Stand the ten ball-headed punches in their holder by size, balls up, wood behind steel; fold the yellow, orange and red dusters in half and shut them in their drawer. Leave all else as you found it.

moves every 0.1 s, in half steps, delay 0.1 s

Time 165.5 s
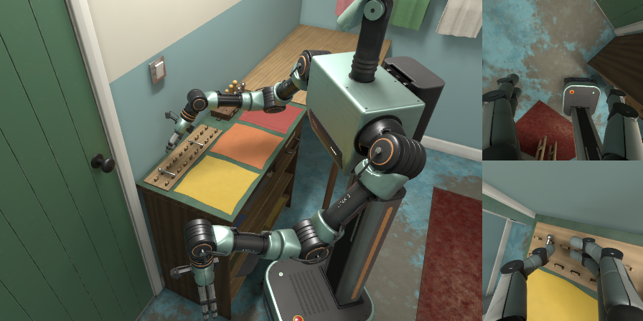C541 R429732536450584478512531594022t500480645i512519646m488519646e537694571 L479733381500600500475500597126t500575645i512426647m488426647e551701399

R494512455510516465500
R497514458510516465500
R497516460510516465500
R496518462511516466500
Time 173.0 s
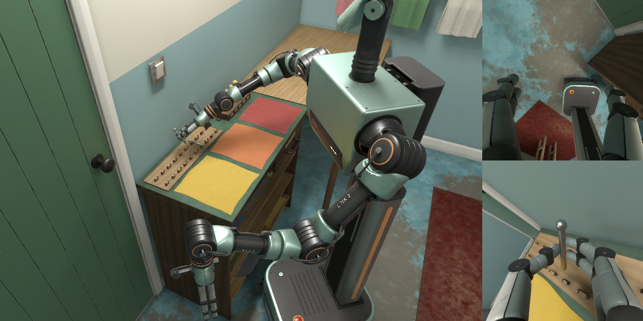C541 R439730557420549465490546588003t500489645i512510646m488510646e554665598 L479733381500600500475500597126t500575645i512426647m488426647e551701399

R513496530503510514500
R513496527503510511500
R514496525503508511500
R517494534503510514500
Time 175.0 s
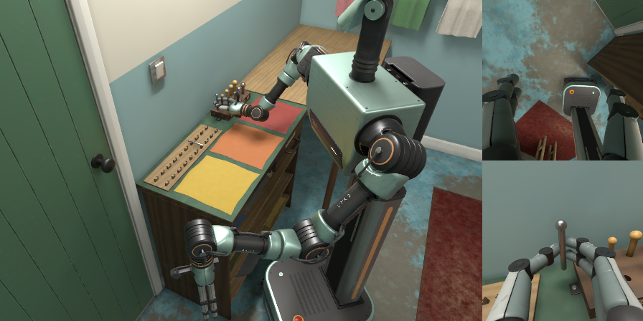C541 R476730624418508556557510582003t500489645i512510646m488510646e570661601 L479733381500600500475500597126t500575645i512426647m488426647e551701399

R557508570513538496500
R550510561510534496500
R536514544508524497500
R521518524504514499500
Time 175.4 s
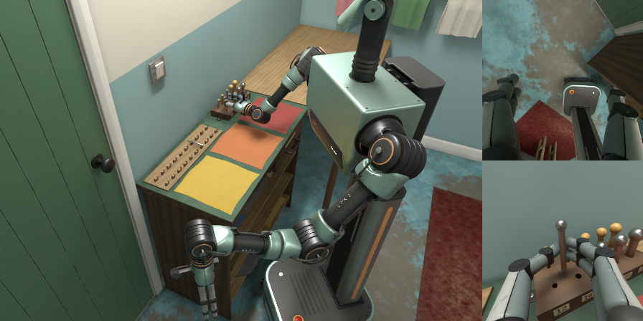C541 R487733638435504576576502565003t500489645i512510646m488510646e574667598 L479733381500600500475500597126t500575645i512426647m488426647e551701399

R511516508
R504510501500502500500
R501504499
hold
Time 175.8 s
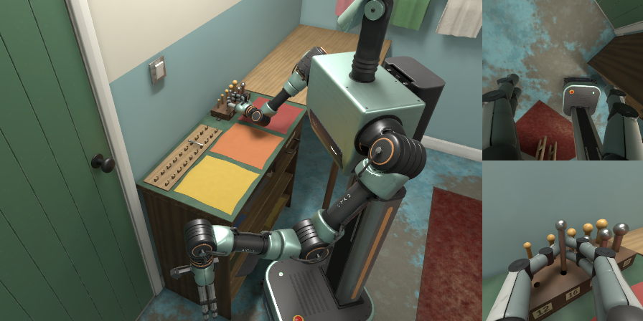C541 R490736642440503580580500560003t500489645i512510646m488510646e576672595 L479733381500600500475500597126t500575645i512426647m488426647e551701399

hold
hold
hold
hold
R503496497
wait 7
R501498499
R501502499
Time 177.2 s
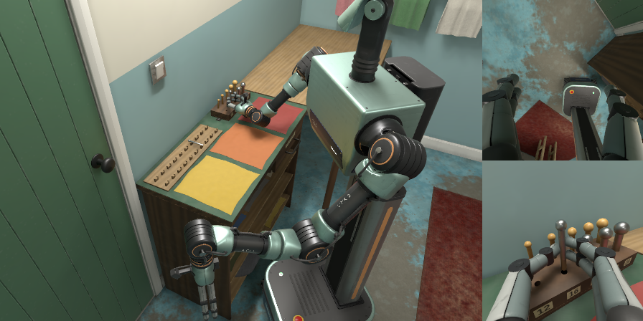C541 R490736642440503580580500560003t500489645i512510646m488510646e576673595 L479733381500600500475500597126t500575645i512426647m488426647e551701399

R504506499
R504508499
R501508499
R501508499
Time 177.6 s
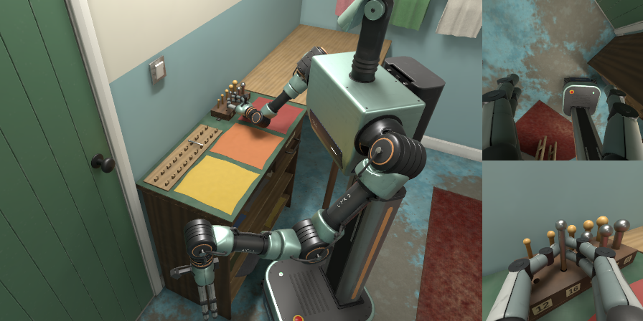C541 R490738642440504580580500560003t500489645i512510646m488510646e576675594 L479733381500600500475500597126t500575645i512426647m488426647e551701399

R501508499
R501508499
R501506499
R504504499
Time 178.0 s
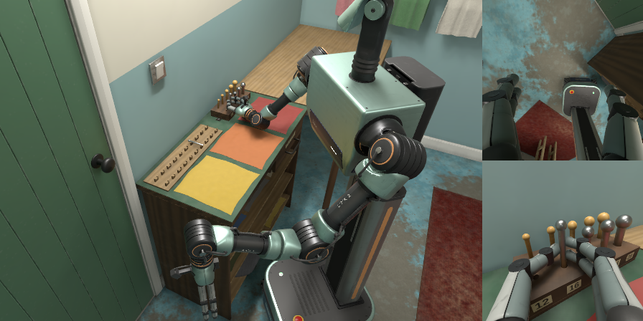C541 R490740642440503580580500560003t500489645i512510646m488510646e577678592 L479733381500600500475500597126t500575645i512426647m488426647e551701399

hold
hold
hold
Rt500508497i500493498m500492497
Rt500501500i500499500m500499500
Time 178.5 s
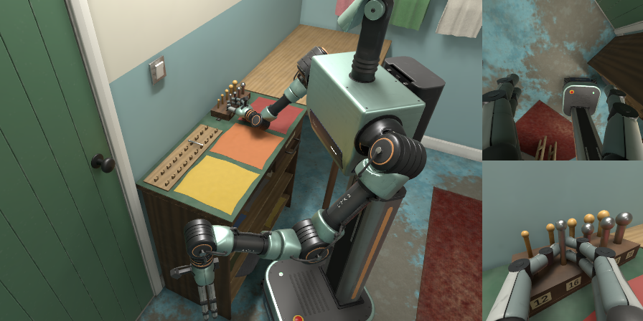C541 R490741642440503580580500560003t500489645i512510646m488510646e577678591 L479733381500600500475500597126t500575645i512426647m488426647e551701399

Rt500499500i500501500m500502500
Rt500498499i500502499m500503499
Rt500497499i500503499m500503499
Rt500492500i500508500m500508500
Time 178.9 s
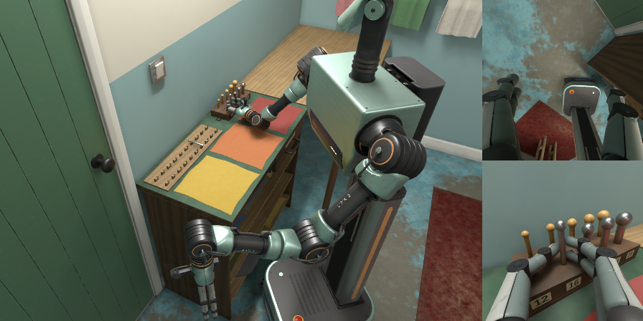C541 R490741642440503580580500560008t500487645i512512646m488512646e577678591 L479733381500600500475500597126t500575645i512426647m488426647e551701399

hold
hold
hold
hold
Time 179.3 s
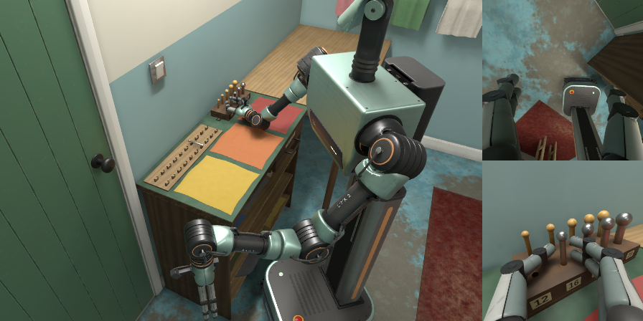C541 R490741642440503580580500560023t500479645i512519646m488520646e577678591 L479733381500600500475500597126t500575645i512426647m488426647e551701399

R503496497
R507496493
R513494487
R518494482
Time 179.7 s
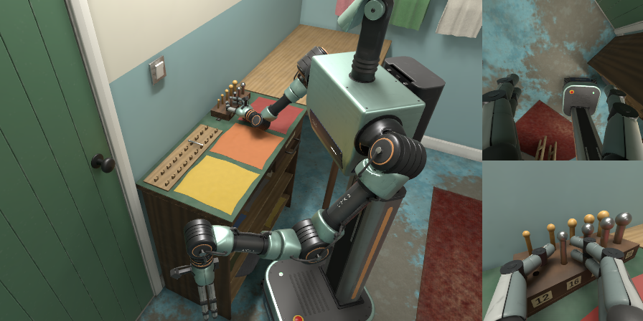C541 R491741641440504580580500560023t500479645i512520646m488520646e577678591 L479733381500600500475500597126t500575645i512426647m488426647e551701399

R520492477
R520494477
R518494479
R514494483
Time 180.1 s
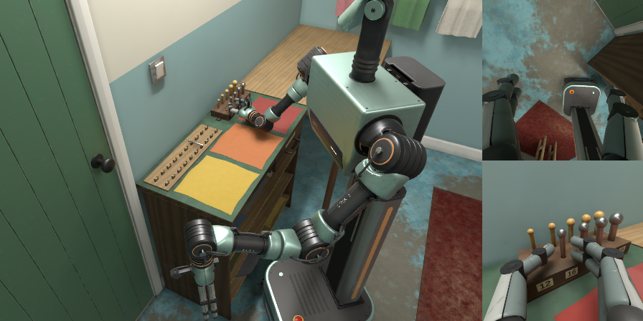C541 R494740636440504580580500560023t500479645i512520646m488520646e580677592 L479733381500600500475500597126t500575645i512426647m488426647e551701399

R508496489
hold
R503498497
hold
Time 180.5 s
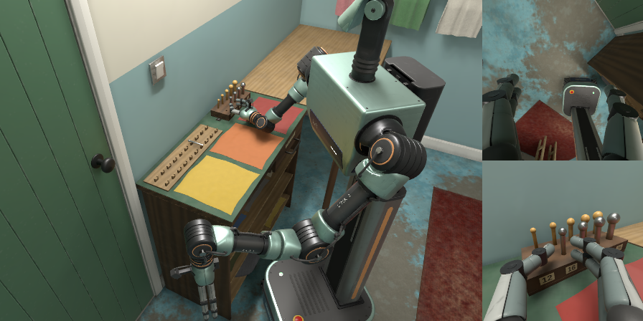C541 R495740635440503580580500560023t500479645i512520646m488520646e581676592 L479733381500600500475500597126t500575645i512426647m488426647e551701399

hold
R497492489500494500500t500502500i500499500m500499500
R490486476499488501500t500508497i500494498m500494498
R481480462499482501500t500503499i500498499m500498499
R473478451496476501500t500508497i500493498m500493498
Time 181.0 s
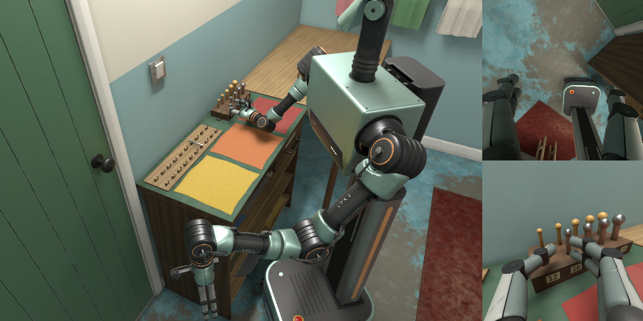C541 R494739632436504576576501565016t500484644i512517646m488517646e581675592 L479733381500600500475500597126t500575645i512426647m488426647e551701399

R463476438493468501500t500500501i500500501m500500501
R457474430493464501500t500504499i500496499m500496499
R451474424492462500500t500494502i500504501m500503501
R450478425489460500500m500503501
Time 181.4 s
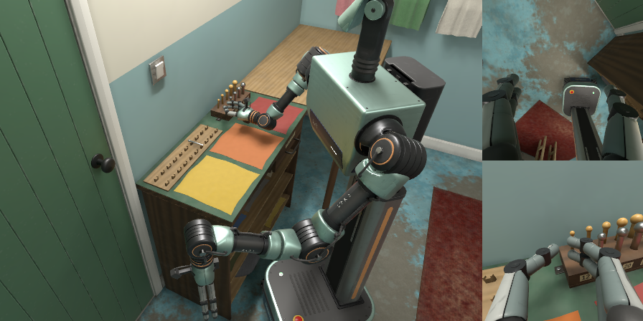C541 R485734619420506560560505580010t500487643i512514645m488514645e580669596 L479733381500600500475500597126t500575645i512426647m488426647e551701399

R446482427487460499500t500495502
R446488430487462499500i500502501
R443490427487462496500
R446490430487462496500
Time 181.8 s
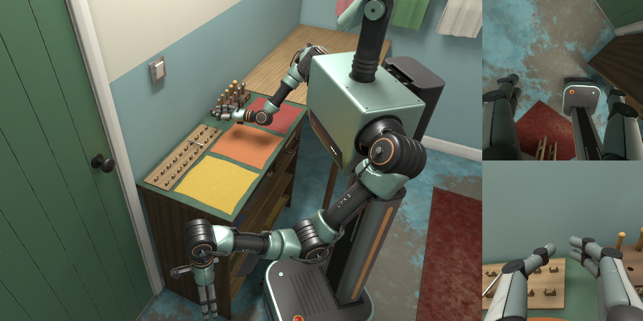C541 R473731603407511536537512592020t500481645i512518646m488518646e573662600 L479733381500600500475500597126t500575645i512426647m488426647e551701399

R444490428484462493500
R443492430484462490500
R444494431486464489500
R444494431486464486500
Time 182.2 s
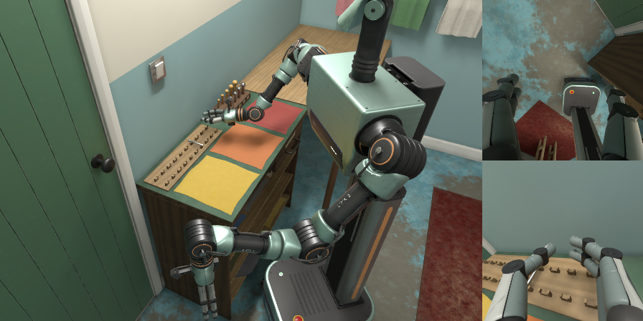C541 R460730588402519508512521597020t500481646i512518647m488518646e566658602 L479733381500600500475500597126t500575645i512426647m488426647e551701399

R447496434486466483500
R449494435487468479500
R453494437487472476500
R457494441489474472500
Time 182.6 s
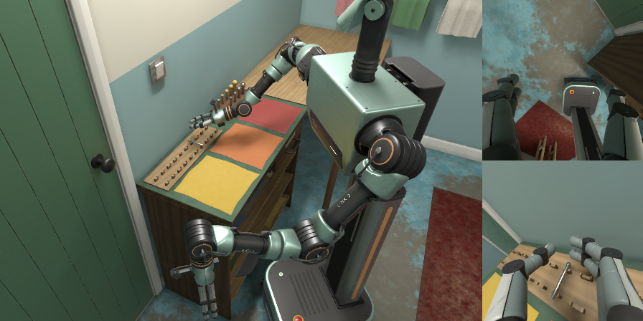C541 R449730575406531484493530595020t500481646i512518647m488518646e558656602 L479733381500600500475500597126t500575645i512426647m488426647e551701399

R464494445490478468500
R471494452494482466500
R486494463497486475500
R496496482498492484500
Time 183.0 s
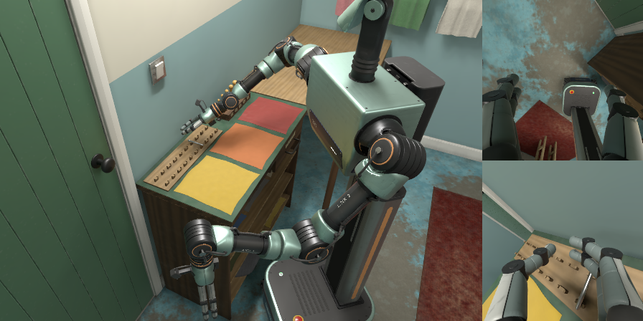C541 R442730564418548468487539591020t500481646i512518647m488518646e552656602 L479733381500600500475500597126t500575645i512426647m488426647e551701399

R499498493501498490500
R497496497503502491500
R499496496503502491500e496504499 Le497498500
R501494493501500490500
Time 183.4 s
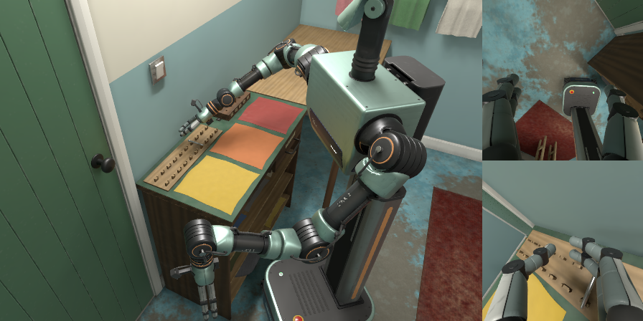C541 R440730562423555467489539591020t500481646i512518647m488518646e552658601 L479733381500600500475500597126t500575645i512426647m488426647e552701399

R501498490500498492500
R497492489500498492500
R501496490501498484500
R503494489504500473500
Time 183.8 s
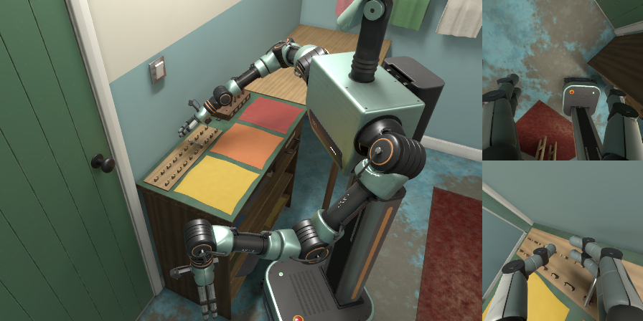C541 R440731561427560467491540591020t500481646i512518647m488518646e550657601 L479733381500600500475500597126t500575645i512426647m488426647e551701399

R504494490507502467500
R508498494508506463500
R511502500510510462500
R516504504511512463500
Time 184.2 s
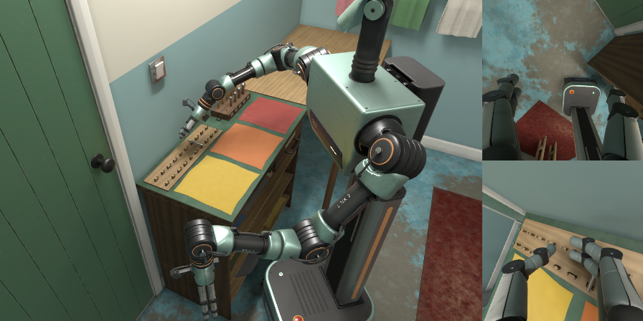C541 R441731559443577471502537593020t500481646i512518647m488518646e548660599 L479733381500600500475500597126t500575645i512426647m488426647e551701399

R520508508514514463500
R521510513514516463500
R520514514513516465500
R520516517513516465500
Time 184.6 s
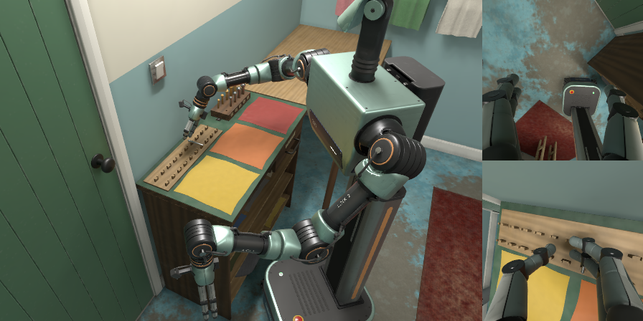C541 R445734562462591483520526594020t500481646i512518647m488518646e544671594 L479733381500600500475500597126t500575645i512426647m488426647e551701399

R521518518513516465500
R521518518513518465500
R521518515513518467500
R518516513513514473500
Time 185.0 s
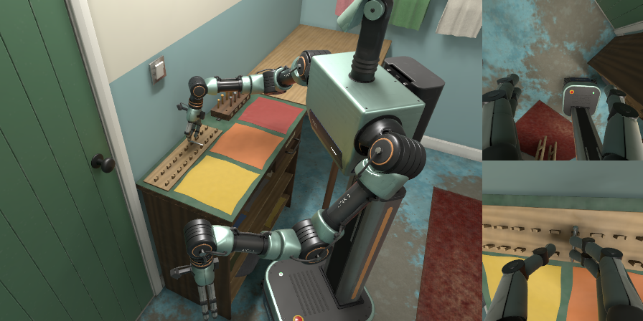C541 R449738566485599493536512593020t500481646i512518647m488518646e538682584 L479733381500600500475500597126t500575645i512426647m488426647e551701399

R516512510510512479500
R513506507507508484500
R509504506504506490500
R506500503503502494500
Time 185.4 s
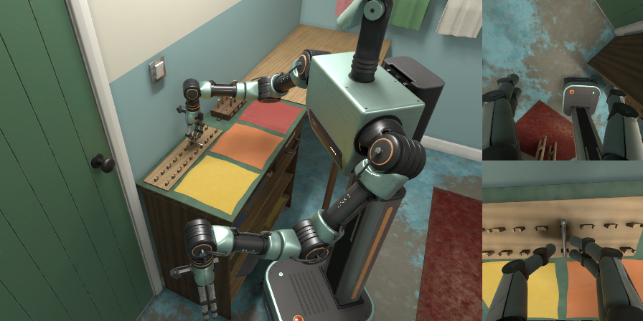C541 R452741568499600499544501590020t500481646i512518647m488518646e532687577 L479733381500600500475500597126t500575645i512426647m488426647e551701399

hold
hold
hold
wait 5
R504504499
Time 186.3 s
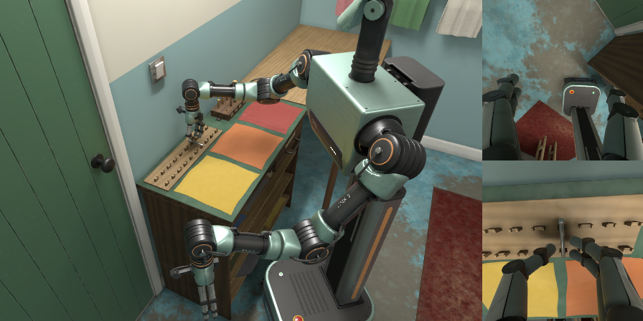C541 R452741568500600500544500590020t500481646i512518647m488518646e531687576 L479733381500600500475500597126t500575645i512426647m488426647e551701399

R504510499
R503516500
R501520499
R501522499
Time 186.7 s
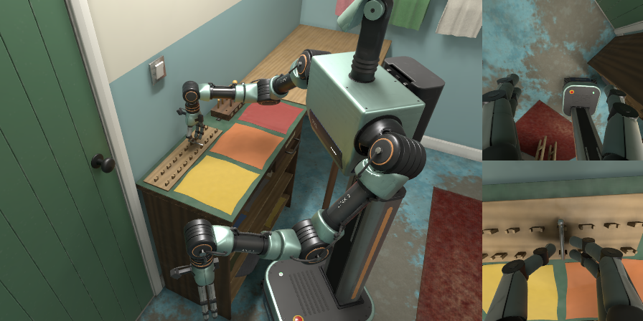C541 R452744568500600500544500590020t500481646i512518647m488518646e531688575 L479733381500600500475500597126t500575645i512426647m488426647e551701399

R503522497
R503518500
R503512500
R503504500
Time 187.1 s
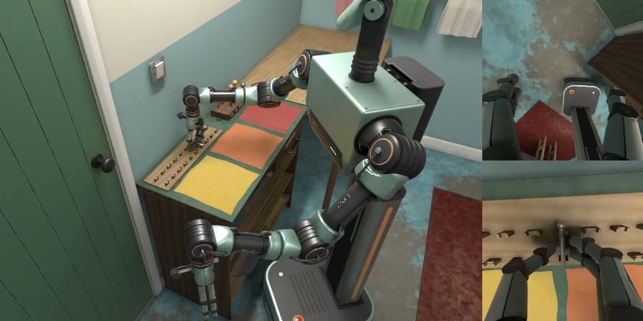C541 R452748568500600500544500590020t500481646i512518647m488518646e532690573 L479733381500600500475500597126t500575645i512426647m488426647e551701399

hold
hold
Rt500505500i500495500m500496500
hold
Rt500505500i500495500m500496500
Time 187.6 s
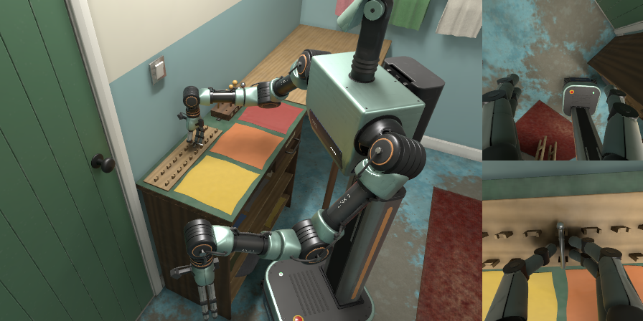C541 R452749568500600500544500590016t500483646i512516647m488516646e532690573 L479733381500600500475500597126t500575645i512426647m488426647e551701399

Rt500505500i500495500m500496500
Rt500505500i500495500m500496500
Rt500505500i500495500m500496500
Rt500501500i500499500m500496500
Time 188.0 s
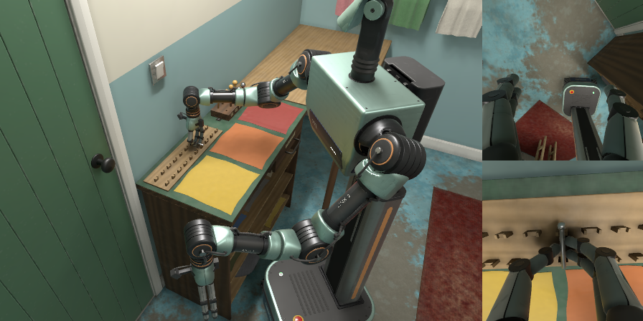C541 R452749568500600500544500590006t500488646i512511647m488512646e532690573 L479733381500600500475500597126t500575645i512426647m488426647e551701399

Rt500502499i500498499m500499500
Rt500507496i500494497m500496498
Rt500513494i500490496m500493496
Rt500515493i500488495m500490495
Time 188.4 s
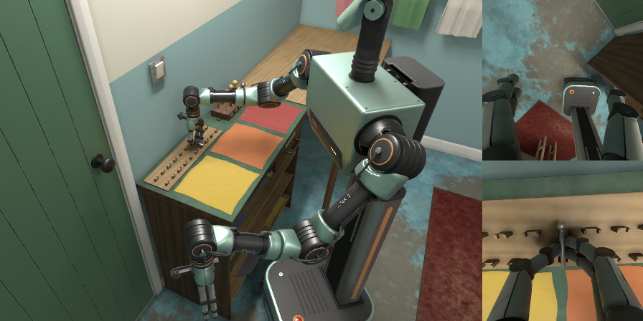C541 R452749568500600500544500590003t500490645i512510647m488510646e532690573 L479733381500600500475500597126t500575645i512426647m488426647e551701399

hold
Rt500513494
hold
hold
R501492499
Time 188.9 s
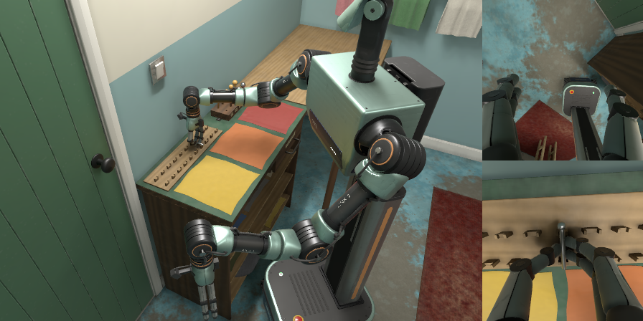C541 R452749568500600500544500590002t500491645i512510646m488510646e532690573 L479733381500600500475500597126t500575645i512426647m488426647e551701399

R503484497
R503474497
R504466499499500501500
R499464496496498510500
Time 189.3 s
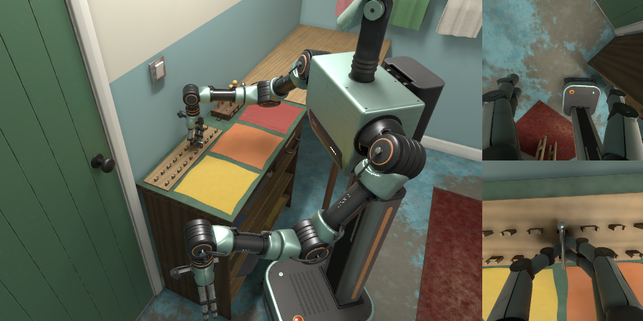C541 R452746568500600500544500590002t500491645i512510646m488510646e532689574 L479733381500600500475500597126t500575645i512426647m488426647e551701399

R494466489492494517500
R491470483487490524500
R487472479483486531500
R486476477483486534500
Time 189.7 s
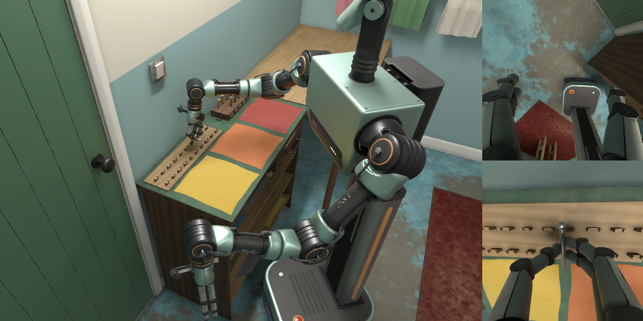C541 R450740566487599494539511591002t500491645i512510646m488510646e536685581 L479733381500600500475500597126t500575645i512426647m488426647e551701399

R486476477482486535500
R486476477483488534500
R484476479482488535500
R484480482483490537500
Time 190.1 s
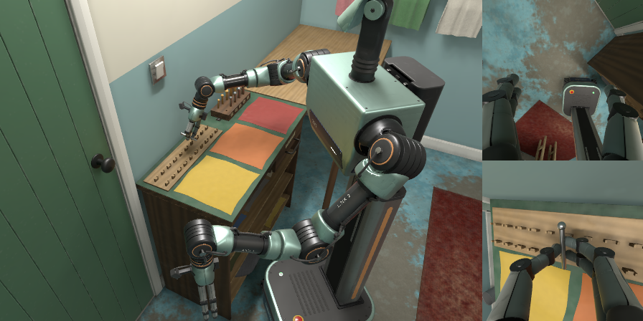C541 R446735561465592480525530592002t500491645i512510646m488510646e543675591 L479733381500600500475500597126t500575645i512426647m488426647e551701399

R486484486483490537500
R489486492486492537500
R489488494486494537500
R493490499487498538500
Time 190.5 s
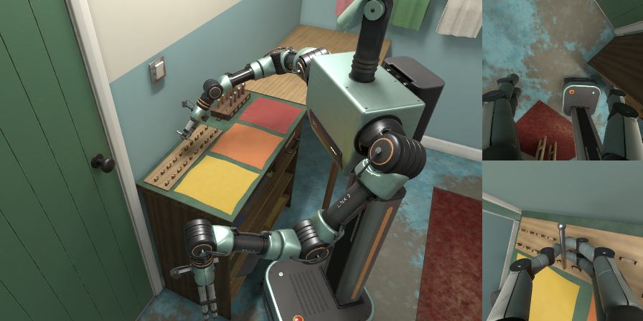C541 R442732558445577469510543590002t500491645i512510646m488510646e547664598 L479733381500600500475500597126t500575645i512426647m488426647e551701399

R497494506489500540500
R503494514493504541500
R506494520495506540500
R509490514496506530500
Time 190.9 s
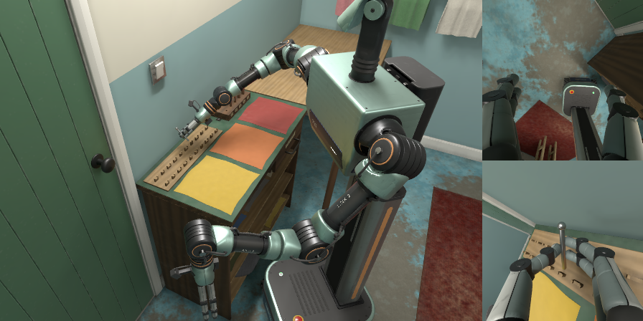C541 R441731560426557465498550587002t500491645i512510646m488510646e550658601 L479733381500600500475500597126t500575645i512426647m488426647e551701399

R509494514499506518500
R507494513501506513500
R509496514503508511500
R507496513503508511500
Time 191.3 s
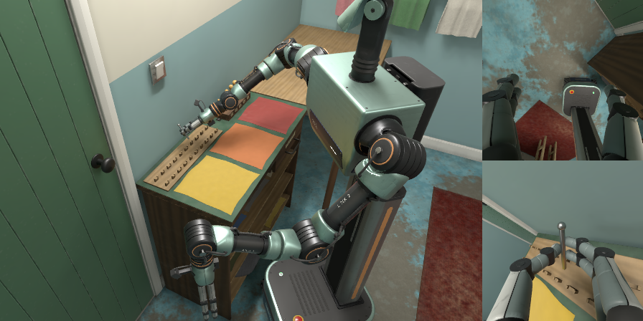C541 R442730564417546468495550587002t500491645i512510646m488510646e553658601 L479733381500600500475500597126t500575645i512426647m488426647e551701399

R509496511503506511500
R514494523504510516500
R523494539509518523500
R530494555511526525500
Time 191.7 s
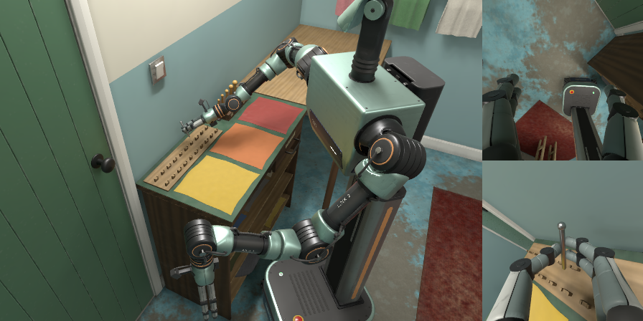C541 R443730568411539475496547588002t500491645i512510646m488510646e554657602 L479733381500600500475500597126t500575645i512426647m488426647e551701399

R533494561514528525500
R536494563516530521500
R539496566517532517500
R540494565517534514500
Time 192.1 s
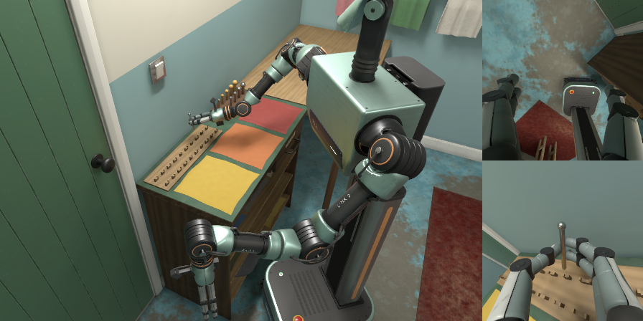C541 R450729581403525498508537592002t500491645i512510646m488510646e559658602 L479733381500600500475500597126t500575645i512426647m488426647e551701399

R541496566518534513500
R544496566518534510500
R544496566520536508500
R547498566518536507500
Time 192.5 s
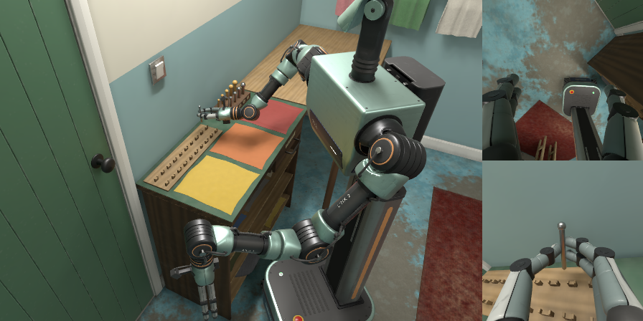C541 R457728594404518520525528593002t500491645i512510646m488510646e564659602 L479733381500600500475500597126t500575645i512426647m488426647e551701399

R547502566518536504500
R550504566518536501500
R550506566517538500500
R551506568516538498500
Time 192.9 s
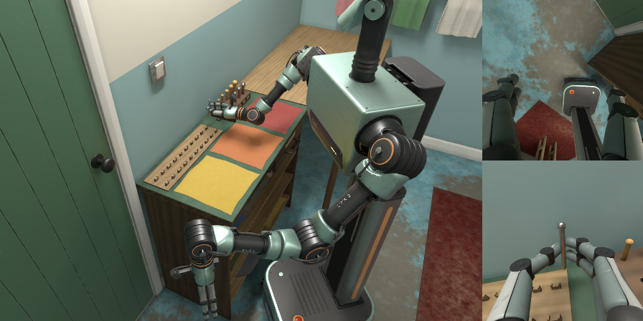C541 R468729610413510549550515585002t500491645i512510646m488510646e570664599 L479733381500600500475500597126t500575645i512426647m488426647e551701399

R551508565516536498500
R553510563516536496500
R551510562516538496500
R544512552513532496500
